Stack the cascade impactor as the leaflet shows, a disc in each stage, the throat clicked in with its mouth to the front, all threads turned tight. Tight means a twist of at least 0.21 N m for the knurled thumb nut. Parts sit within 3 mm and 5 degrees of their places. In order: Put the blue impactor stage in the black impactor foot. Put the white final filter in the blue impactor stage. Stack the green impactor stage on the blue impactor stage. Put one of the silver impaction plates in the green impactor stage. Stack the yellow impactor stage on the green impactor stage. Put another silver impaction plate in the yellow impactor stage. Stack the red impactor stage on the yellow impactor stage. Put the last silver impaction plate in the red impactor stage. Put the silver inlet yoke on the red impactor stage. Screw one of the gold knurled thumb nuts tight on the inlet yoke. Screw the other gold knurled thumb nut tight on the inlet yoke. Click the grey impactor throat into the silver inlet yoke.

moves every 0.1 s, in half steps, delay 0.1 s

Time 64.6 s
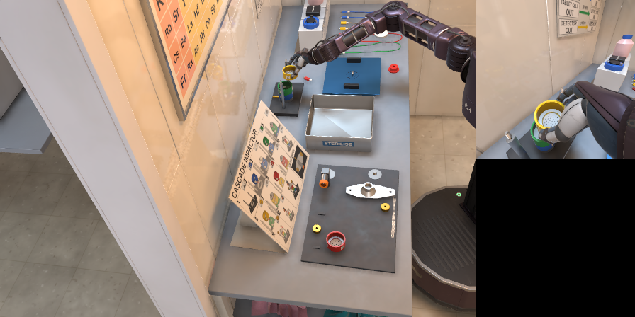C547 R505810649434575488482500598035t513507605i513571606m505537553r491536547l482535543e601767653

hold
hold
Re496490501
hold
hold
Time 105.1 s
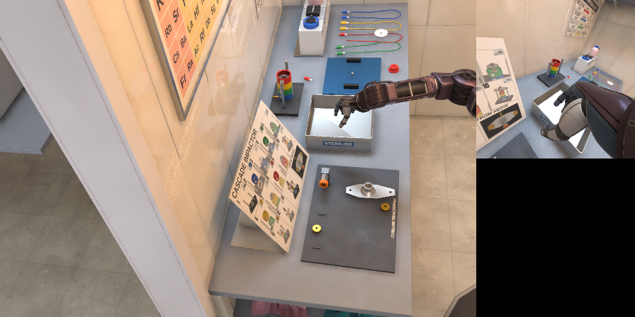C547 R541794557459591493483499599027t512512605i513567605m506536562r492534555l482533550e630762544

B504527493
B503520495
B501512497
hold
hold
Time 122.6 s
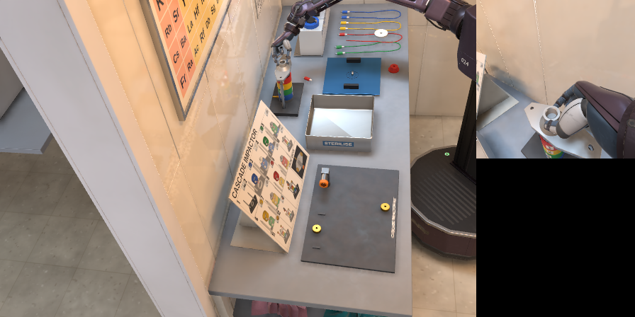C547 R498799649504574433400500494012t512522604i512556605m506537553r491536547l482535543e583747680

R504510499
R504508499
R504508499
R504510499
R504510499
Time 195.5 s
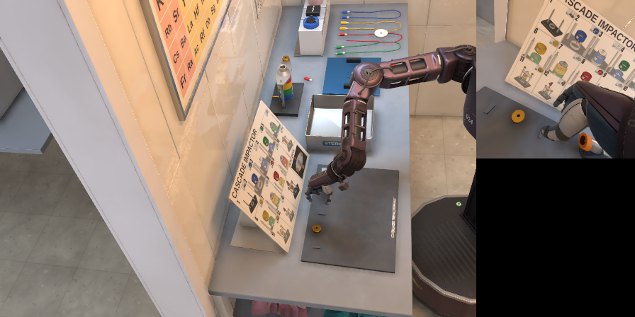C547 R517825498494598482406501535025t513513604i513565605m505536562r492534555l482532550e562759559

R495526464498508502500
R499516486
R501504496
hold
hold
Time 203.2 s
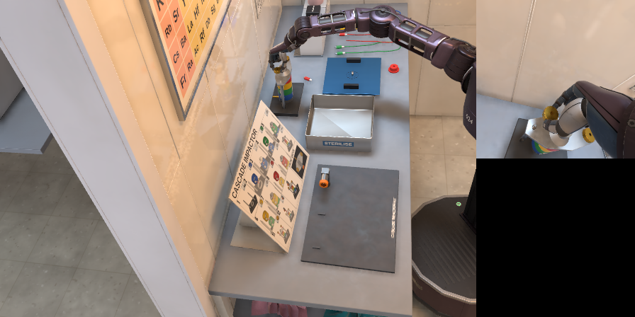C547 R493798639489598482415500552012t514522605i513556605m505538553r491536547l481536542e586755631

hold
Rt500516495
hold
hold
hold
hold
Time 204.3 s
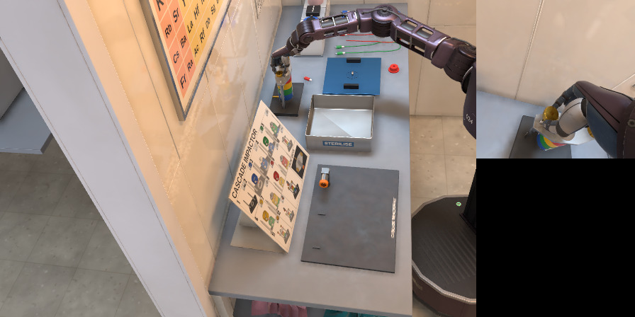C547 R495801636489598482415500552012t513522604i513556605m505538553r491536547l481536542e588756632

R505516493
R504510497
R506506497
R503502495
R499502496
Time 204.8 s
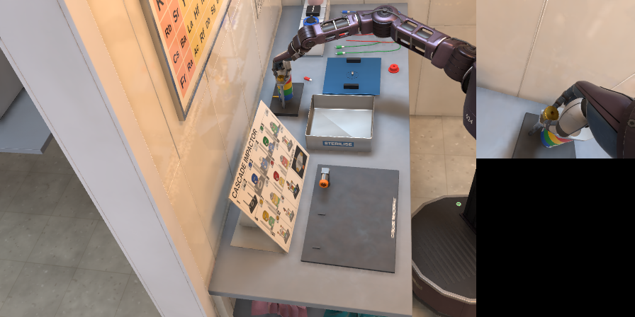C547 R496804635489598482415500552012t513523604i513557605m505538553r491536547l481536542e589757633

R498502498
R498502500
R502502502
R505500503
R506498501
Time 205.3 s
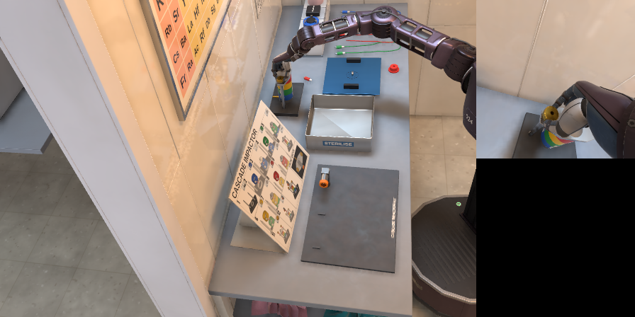C547 R495805635489598482414500552012t513523604i513557605m505538553r491536547l481536542e588757633

R508500499
hold
R504498497t500514496
hold
hold
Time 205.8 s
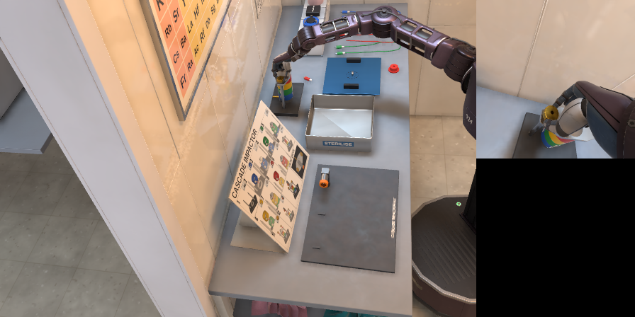C547 R495805635489598482415500552012t514523604i514557605m505538553r491536547l481536542e588757633

hold
R502496498506500497500t500507498i500491498
R501494494511500494500t500501500i500499500
R499494492520498488500t500498500i500502500
R497496493526496485500t500497500i501503500
R487496494522496488500
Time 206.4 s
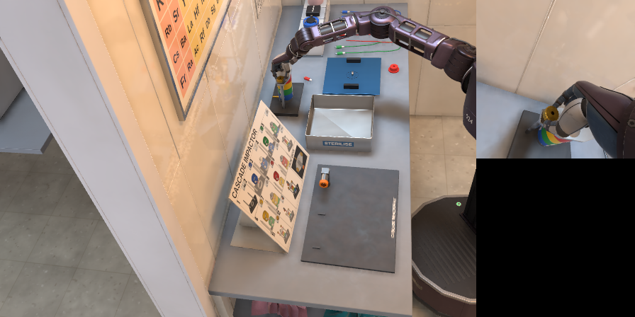C547 R495805634495600492414500551015t513521604i513559606m505538553r491536547l481536542e586756631

R479498496513496492500
R475500495i500499500
R480500490t502504499i500499500
R508500476t503508499
R536498467t502510499
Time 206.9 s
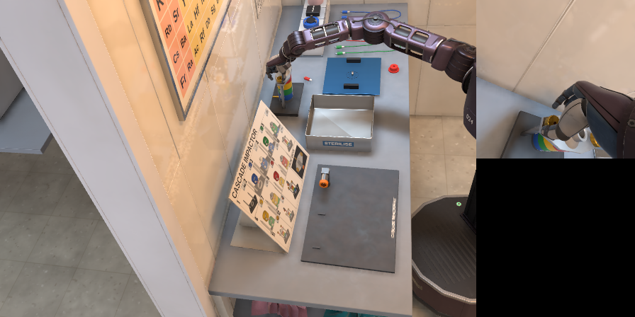C547 R491805633501600500413501549022t513514605i514560606m505538553r491536547l481536542e579755623

R542496484t500504500m500499502r500500501l500500501
R526496507t499499500i499501500m500499505r500498503l500499503
R517500523m500499506r500499502l500499502
R520500529l500499502
R527500525i498495499r500500502
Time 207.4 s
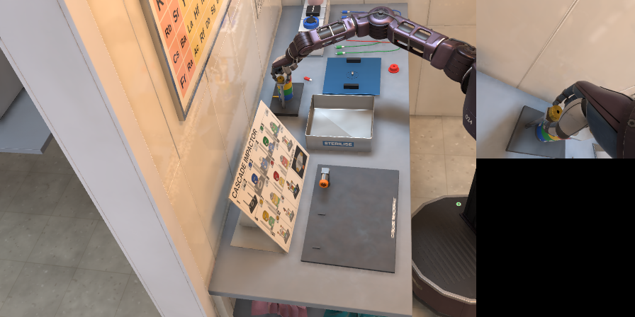C547 R496805632500600500413500549020t513519604i514566606m505537558r491535549l481535545e585755629

R526500520i499491499l500500501
R496498521i500489499l501500501
R462496527i501491499r500500502
R459498512i500497500m500500501l500500501
R479500488i500502500m500500502r500499503l500500501
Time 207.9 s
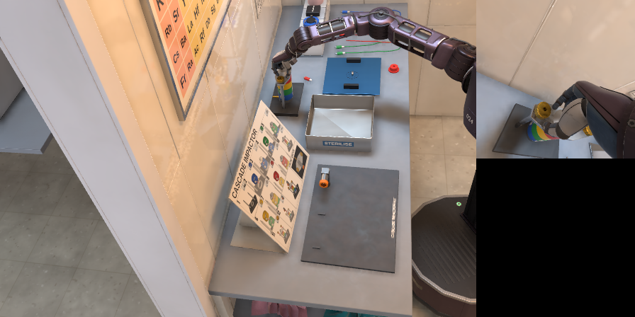C547 R495805639500600499413501549016t513519604i513557605m505537559r491535552l482534546e584756629

R489498476l500500501
R487498472l500500501
R479498477t504503500l500500501
R482498479
R509498472t507509500
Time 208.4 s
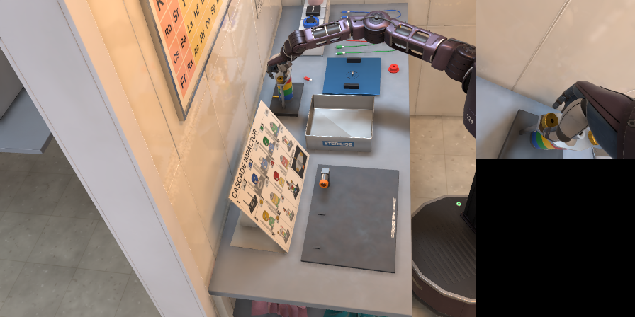C547 R491805634500600500413501549025t510511604i513560605m505537561r491534554l481534547e580756624

R538500466t505511500l501499502
R542498484t501504500m500500501
R526498509t498499500r500500501l501499502e520494519
R517500523e510498512
R520500529
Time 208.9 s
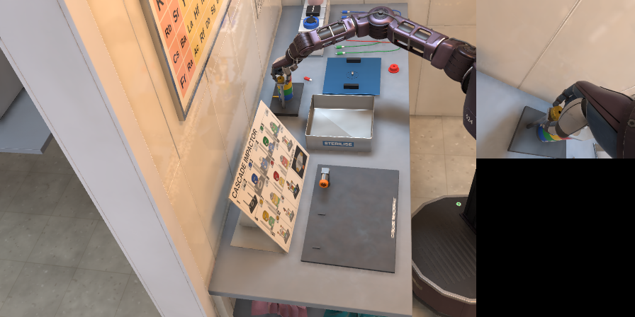C547 R496805630500600500413500549017t515520604i514563605m505537562r491534555l482533549e584755629

R527500525i498495500
R526498520i498491499
R496496523i500488499
R462496527i501490499
R459500512i501497500
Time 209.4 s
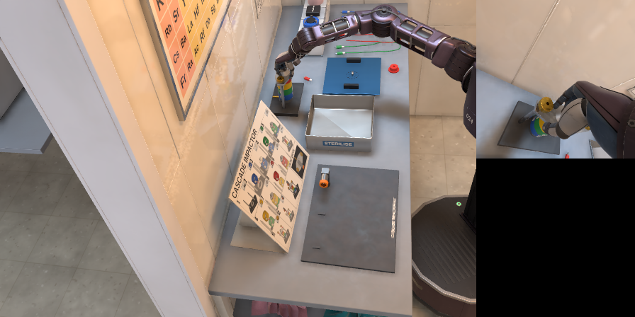C547 R498805637500600499413500549017t513518604i512559605m505537562r491534555l482533550e587755632

R478500490i500502500
R492498477
R487498472i500503500
R479498475t504503500
R480498479t506506500
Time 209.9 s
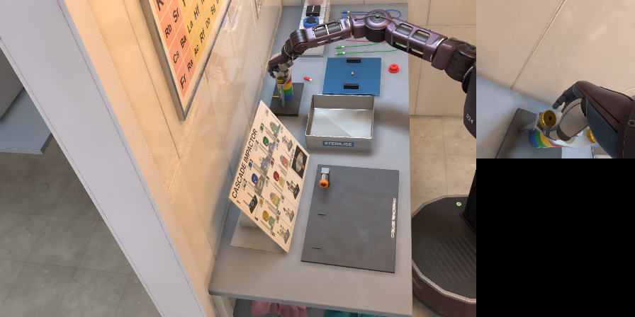C547 R492805635500600500413501549023t508513604i513560605m505537562r491534555l482533550e581755626

R509498472t506509500
R539500468t504511499
R542498486t500503499
R526496509t499499500
R516498521t498497500
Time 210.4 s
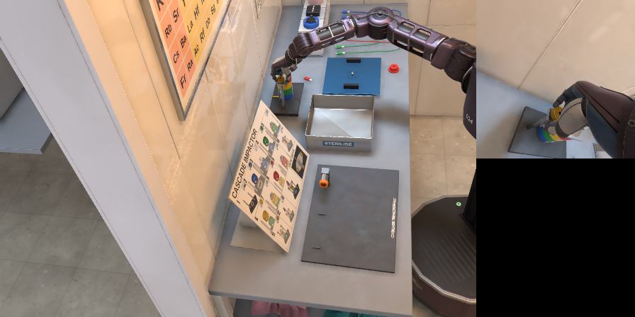C547 R496805630500600500413500549017t515521604i513563605m505537562r491534555l482533550e583755628

R519500527
R527500523i498494500e517498517
R526498520i498491499
R496496523i499488499
R465496529i501489499
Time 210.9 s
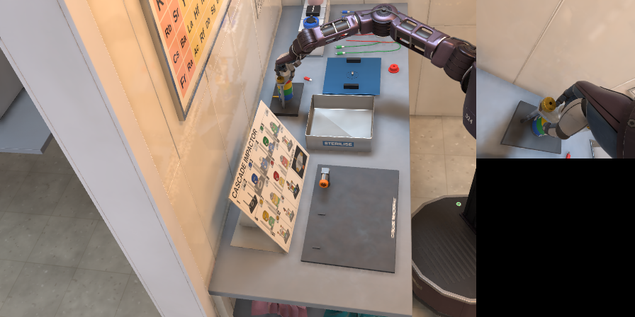C547 R500805636500600500413500549019t513518604i511563605m505537562r491534555l482533550e588755632

R462500513i501497500
R478500490i501502500
R489498476i500504500
R487498472
R479498477t504504500
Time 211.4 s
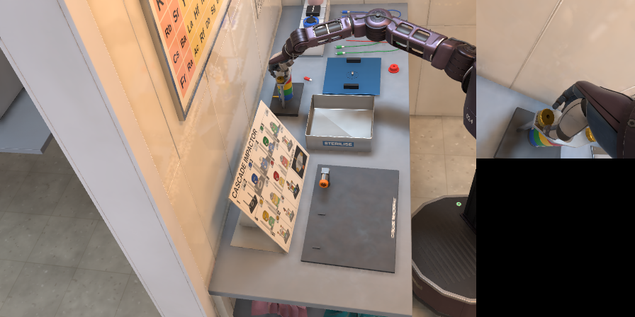C547 R493805636501600500413501549021t509514604i513560605m505537562r491534555l482533550e582755626

R480498479
R509500472t506509500
R538500466t504511500
R542498486t500504500
R526496507t498499500
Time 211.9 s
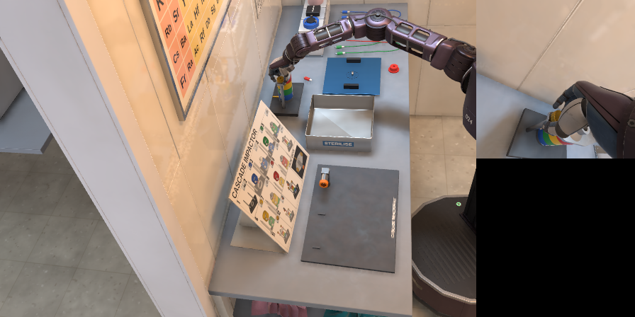C547 R495805629500600500413500549016t515520605i513561605m505537562r491534555l482533550e582754627

R510498512
Ri499497500
R507498507i499496500
Ri499495500
Ri499493499
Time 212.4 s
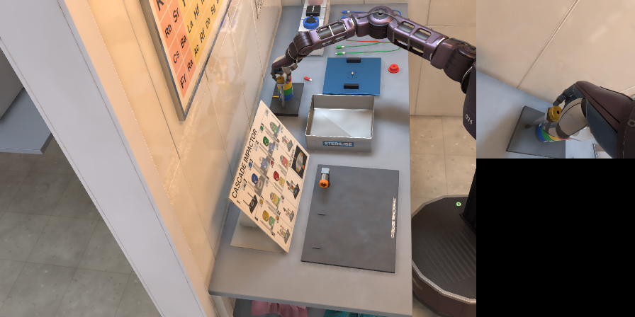C547 R496805631500600500413500549020t513518605i513565606m505537562r491534555l482533550e584754629

Ri499492499
Ri499491499
R509500504i499490499
R515502514i499489499
R523504522i499488498
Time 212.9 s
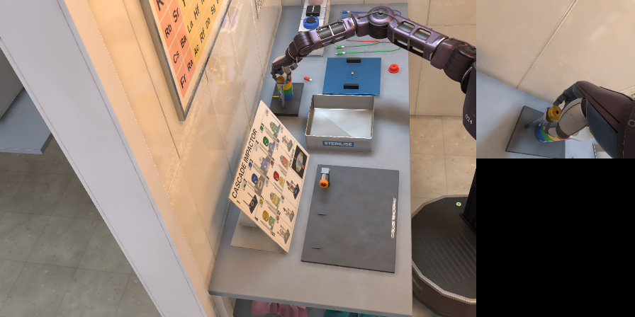C547 R496805631500600500413500549020t513518604i513565606m505537562r491534555l482533550e585754629

R528504521
R521500516i501485497
R488496521i501486498
R460496524i501491498
R463500507i500497499
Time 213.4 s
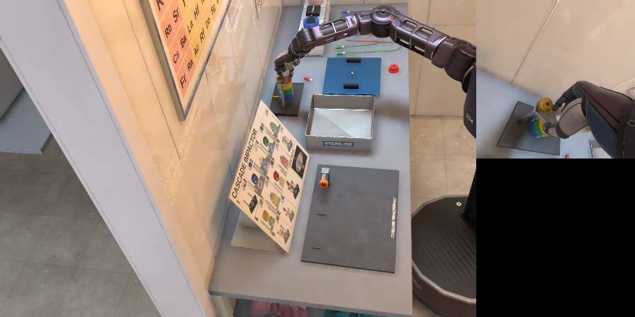C547 R497805638500600499413500549014t513518604i513553604m505537562r491534555l482533550e587756632

R481500487i499506501
R491498475i499509502
R487498474t503502500i499509502
R479498477t505503500i500505501
R484498479t506506500
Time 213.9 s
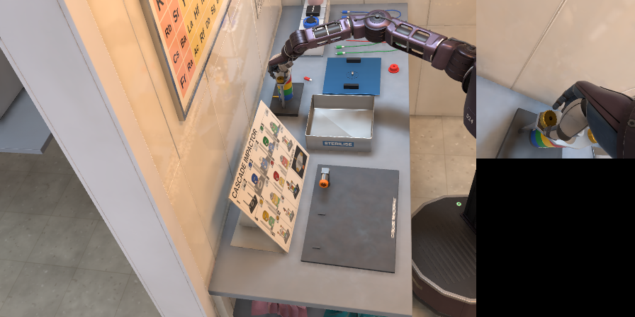C547 R492805635500600500413501549023t508512605i512559605m505537562r491534555l482533550e581755625

R514500469t507509500
R541500468t505510499
R539498491t501503500
R523496514t498499500
R517500525
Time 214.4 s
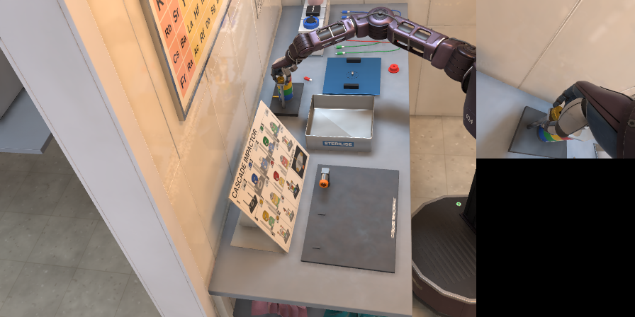C547 R496805630500600500413500549017t515520604i513563606m505537562r491534555l482533550e584755629

R522500528i499496499
R529498523i499493499
R520496519i499490499
R488496525i500489499
R462498525i501492499
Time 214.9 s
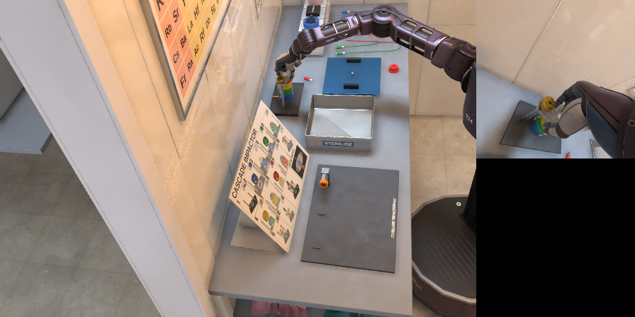C547 R500806636500600500413500549019t513518605i512564605m505537562r491534555l482533550e588756633

R465500507i500499500
R481500485i500502500
R489498476i500503501
R485498472
R479498477t505502500
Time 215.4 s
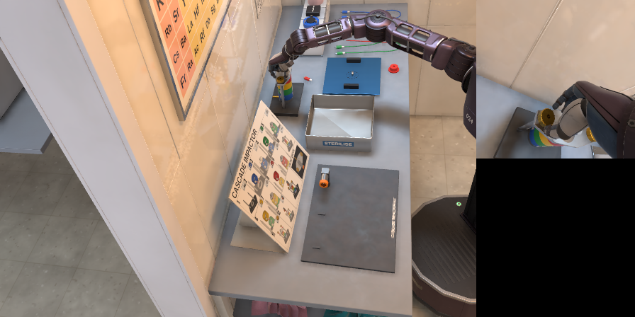C547 R493806636500600500413501549021t508515605i513560605m505537562r491534555l482533550e581756626

R486498478t507506500i500501500
R515500471t507509499
R541500468t505510499e535488536
R539498491t500503500
R525496512t498499500
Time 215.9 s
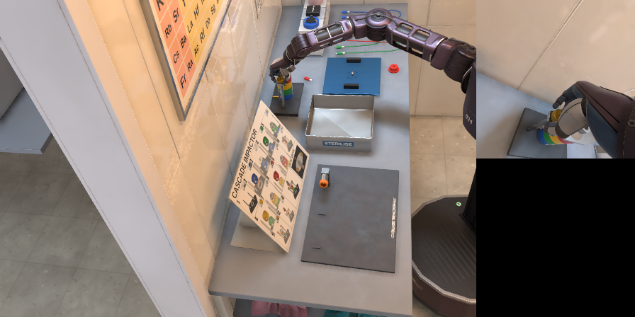C547 R495806630500600500413500549016t515520604i513561606m505537562r491534555l482533550e582755627

R517500525
R522500528i498496499
R529498523i499493499
R520496519i499489498
R486496525i500488498
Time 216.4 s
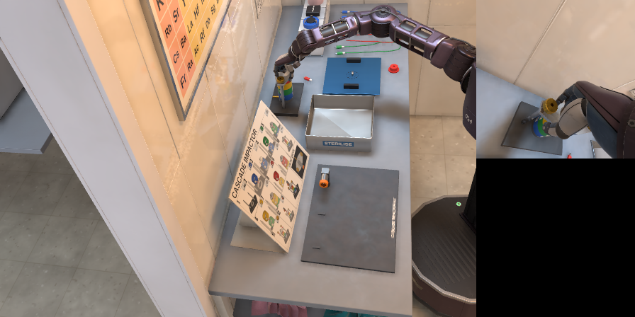C547 R499806635500600500413500549021t513518604i512567606m505537562r491534555l482533550e587755632

R460498526i500491499
R465500507i500499500
R484500489i500503501
Ri500504501
R500498492
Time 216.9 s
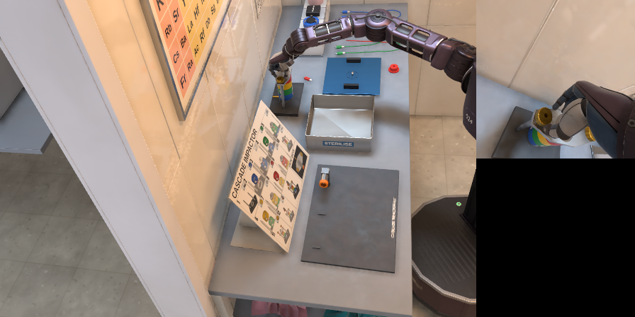C547 R494806638501600500413501549018t510517604i512558605m505537562r491534555l482533550e582756627

hold
Rt504501501
Rt505502501
Rt506502501
Rt506503500
R496500489t506503500
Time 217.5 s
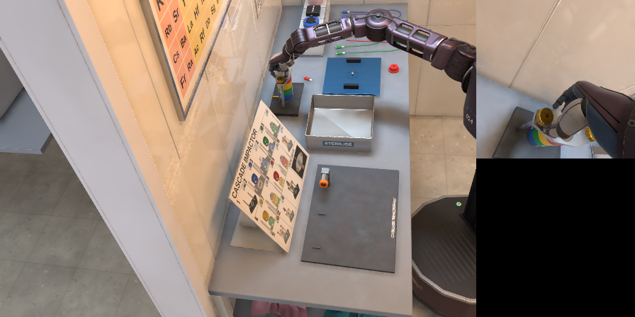C547 R494806637500600500413500549020t510516605i513560605m505537562r491534555l482533550e582756627

R488502478t506504499
R481500477t506505499
R476500480t506507499
R499500476t505510499
R534500467t501509499
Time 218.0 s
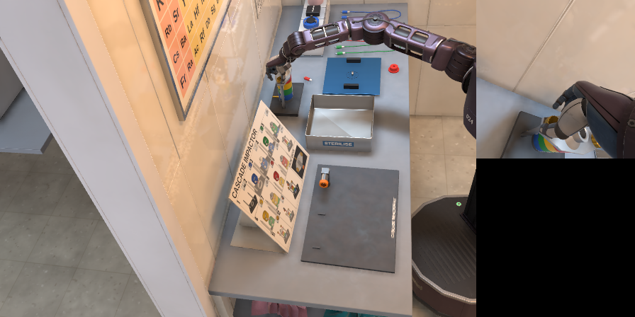C547 R490806633500600500413501549020t517516605i513560605m505537562r491534555l482533550e579756623

R547496479t498503500
R529496503t496498500
R516500519
R517500527t497497500
R525498526i499495499e522500518
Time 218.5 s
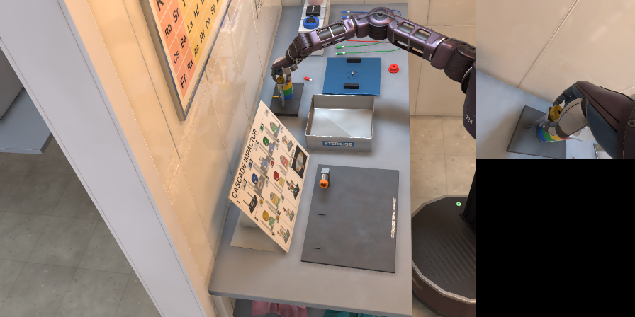C547 R496806631500600500413500549019t514519604i513565606m505537562r491534555l482533550e584755629

R530498519i499492499e520498519
R506498519i500489499
R471498528i501489499
R461498518i501495499
R475500497i500501500
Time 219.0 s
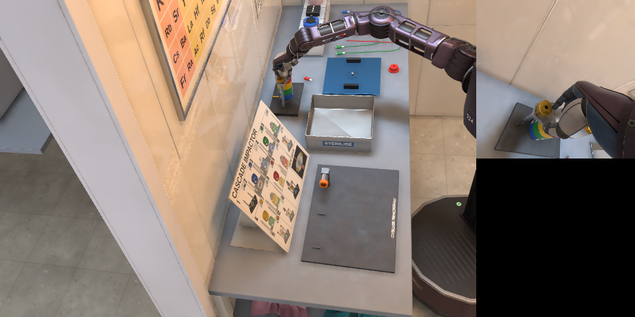C547 R496806638500600499413501549016t513518604i513557605m505537562r491534555l482533550e585755630

R488498480i500503500
R489496472i500504501
R481498473t505501500
R476498478t507504500
R499500476
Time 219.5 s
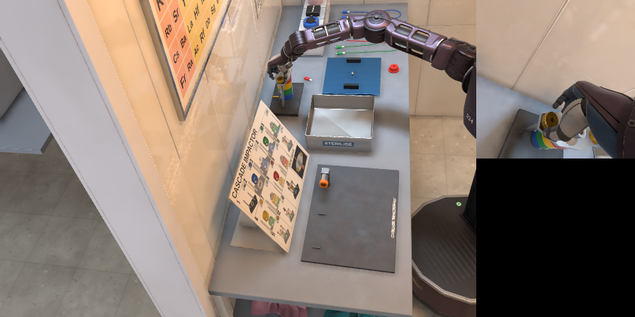C547 R492806635500600500413501549024t508512604i513561605m505537562r491534555l482533550e580755625

R532500465t505510500
R545498479t501505500
R531496502t499501500
R518498519t498499500
R517500527i499496499
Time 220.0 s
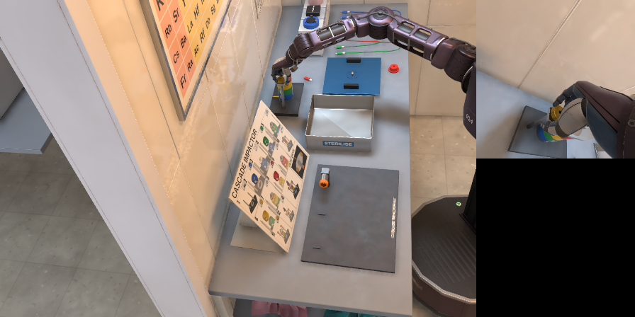C547 R496806630500600500413500549019t514519605i514564606m505537562r491534555l482533550e584755629

R525500526i499494499
R528498519t499499500i498491499
R506498519i499489499
R471496528i500488499
R459498518i501495499
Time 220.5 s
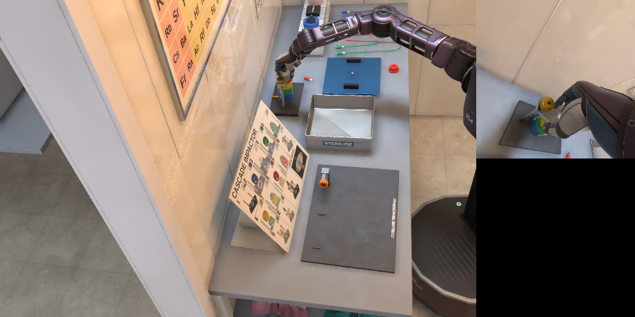C547 R499806636500600499413500549018t513518605i512561605m505537562r491534555l482533550e587756632

R473500495i500501500
R488498480i500504500
R489498472
R483498475t504503500
R478498480t506505500
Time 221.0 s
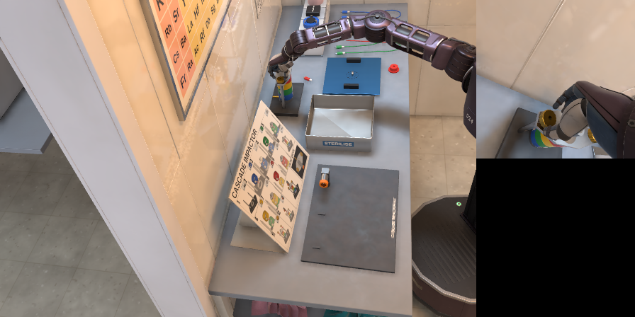C547 R493806635500600500413501549023t508513605i512560605m505537562r491534555l482533550e581756626

R499498476t507508499
R532500465t505511499
R543498478t501506499
R529496503t499500500
R512498512t498498500
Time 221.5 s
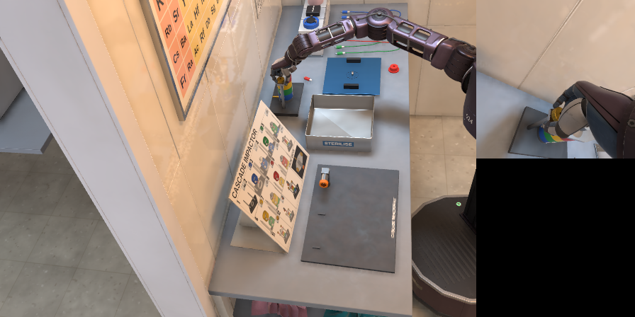C547 R496806630500600500413500549017t515520604i513563605m505537562r491534555l482533550e583755628

R508500511
Ri499496500
Ri499495500
Ri499493500
hold
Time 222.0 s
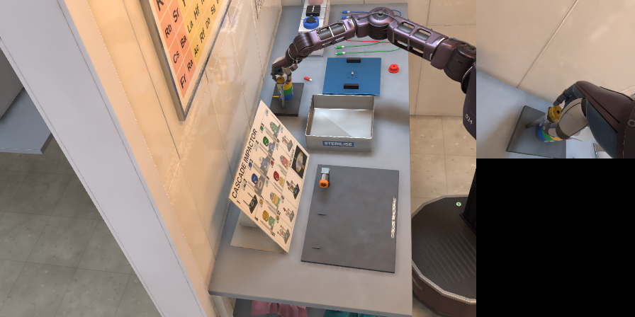C547 R496806631500600500413500549020t513518604i513565606m505537562r491534555l482533550e584755629

Ri500491499
R509500504i500490499
R515502514500496500500i500490498
R523502522500492500500i500489498
R529502525502492498500i499488498
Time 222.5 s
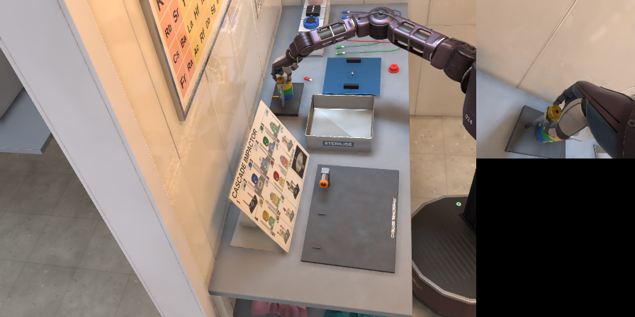C547 R496806632499600499412500548020t513518604i513565606m505537562r491534555l482533550e585756630

R520500521502492498500i500485498
R486498521500490500500i501485498
R459496522500488500500i501490498
R464498503500490500500i500498499
R483500483500490500500i500506501
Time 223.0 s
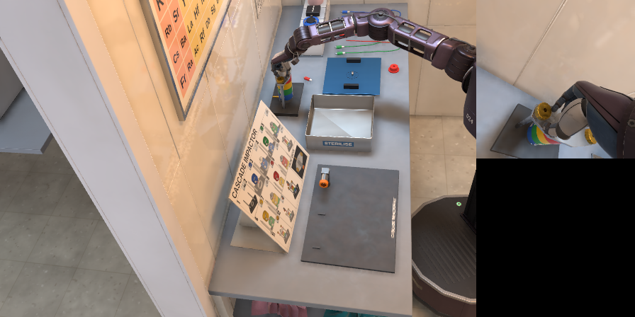C547 R494806639501600500408501539013t513518604i513551604m505537562r491534555l482533550e584757630

R493498473500490502500i499509502
R491498471500490502500
R483498473500490502500t505503501
R489498474500490500500t506505501
R521498474500490500500t506509500i500501500
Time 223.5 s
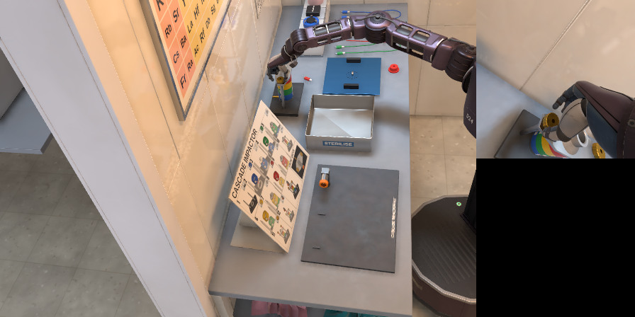C547 R491806633500600500405500531025t510511605i512560606m505537562r491534555l482533550e581757626

R547500479500490500500t503509499e547492544
R540498498500490502500t499502500
R519498517500490500500t498499500
R509498527500490498500
R512500532500490500500i499496499
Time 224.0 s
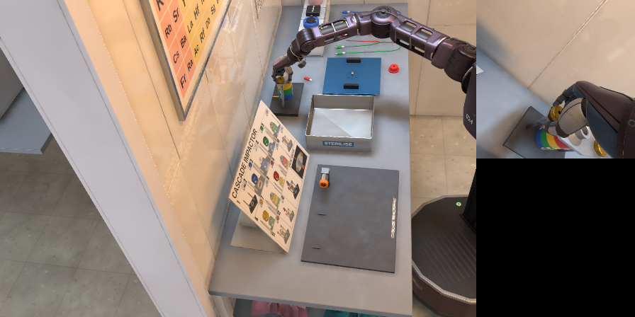C547 R497806631500600500402500522019t513519605i513564606m505537562r491534555l482533550e587756632

R520500531500490500500i499494499
R515498526500490500500i500491499
R481498520500490498500i500489499
R453498511500490500500i501491499
R462500491500490500500i500498500
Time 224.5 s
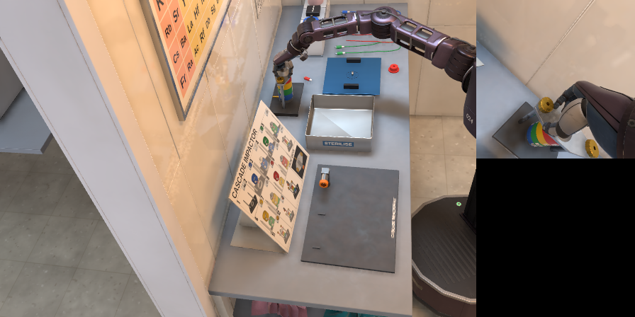C547 R496806638500600499401500513017t513518605i512559605m505537562r491534555l482533550e587758632

R487500476500490500500i500502500
R503496471500490502500
R498496468500490502500t504501500i500503500
R492498467500490500500t505502500
R496498470500490500500t506505499
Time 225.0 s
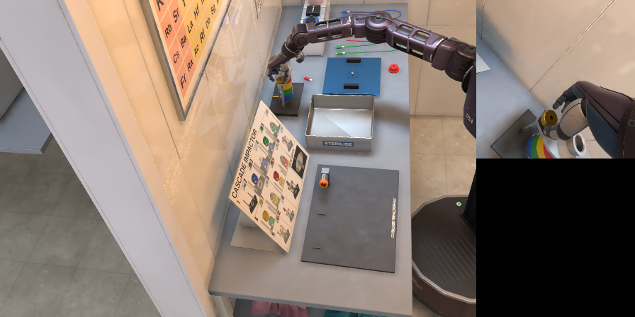C547 R492806634500600500400500504023t508513605i513560605m505537562r491534555l482533550e582758627

R527498481500490500500t506508499
R552498494500490500500t504508499
R541498511500490500500t500502500
R514498520500490500500t498499500
R499500527500490500500i500497500
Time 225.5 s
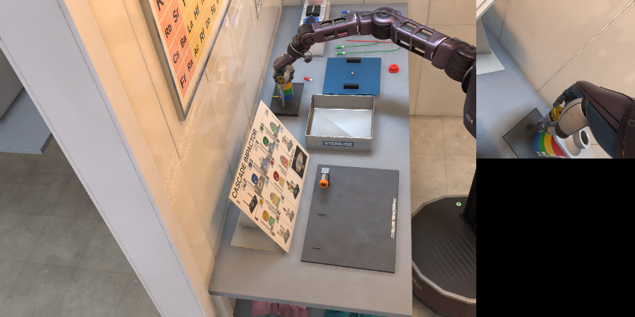C547 R498806631500600500400500494018t515520604i513564605m505537562r491534555l482533550e588758633

R502500534500490500500i499496500
R511500535500490500500i499494500
R511498526500492500500i499491499
R490498514502492500500i500489499
R465496500502492500500i501490499
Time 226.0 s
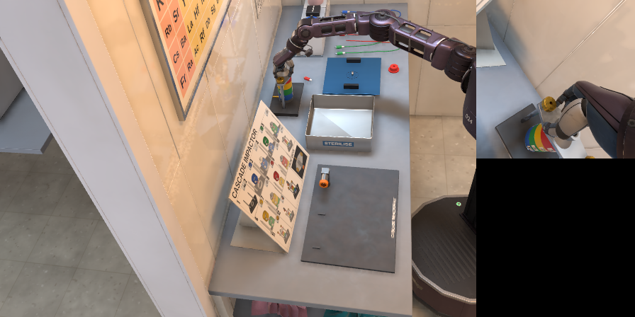C547 R498806639500600499401500486019t513518604i512563606m505537562r491534555l482533550e587760632

R455498490500492500500i501496499
R474500482500492500500i500502500
R502500477500492500500
R521498482i500504501
R528498485e541488545
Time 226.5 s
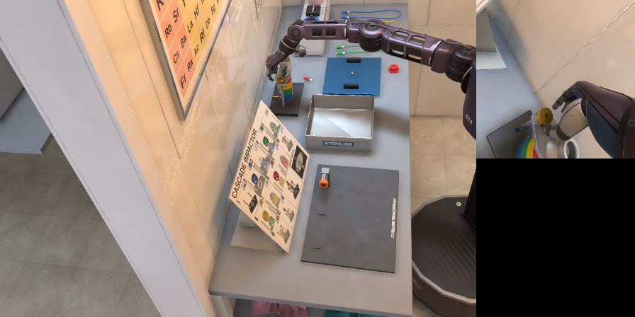C547 R492806636500600500402500479019t510517604i513559605m505537562r491534555l482533550e577761621

R520498488t503502501i500501500e528490529
Rt501501501e510492510
hold
hold
hold
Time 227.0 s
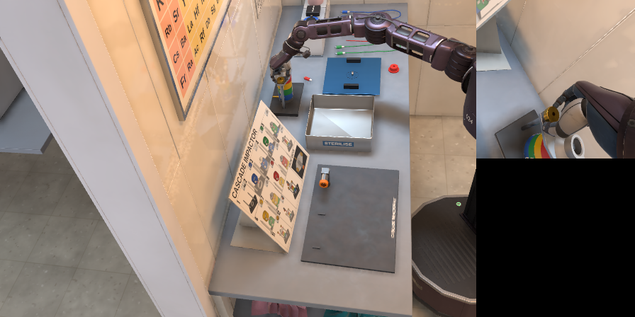C547 R495806634500600499402500479018t513518605i513561605m505537562r491534555l482533550e582759628

hold
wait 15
Rt500507499i500495500
hold
Ri500498500
Rt500506498i501493498
